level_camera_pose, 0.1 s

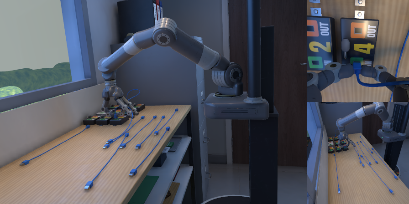R -237 334 1377, 5 100 -2, 95 -5 -30, 9, tips 0 -19 157, 30 113 166, 0 14 159, -30 111 168. Base. Camera 378, -2 19 98, 100 9 0
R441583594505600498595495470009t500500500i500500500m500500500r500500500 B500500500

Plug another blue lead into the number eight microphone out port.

R441580595505600498595495470000t500524484i500492505m500465472r500495502
